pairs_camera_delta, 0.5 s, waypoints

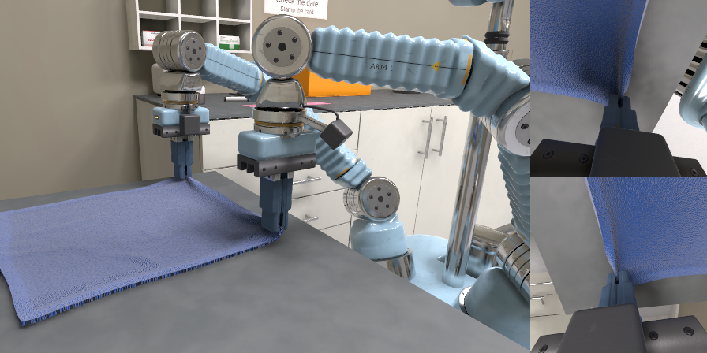R -161 -10 737, -4 96 27, -80 14 -58, 4. L 13 59 518, -3 96 28, 80 -14 58, 4. Camera 954, 2 -96 -28

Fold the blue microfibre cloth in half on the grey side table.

R: position x=+77 y=-59 z=+47 rotation rx=-3.2 ry=-2.0 rz=+4.7 grip=-4 | L: position x=+78 y=-59 z=+47 rotation rx=-3.1 ry=-1.4 rz=+4.6 grip=-1
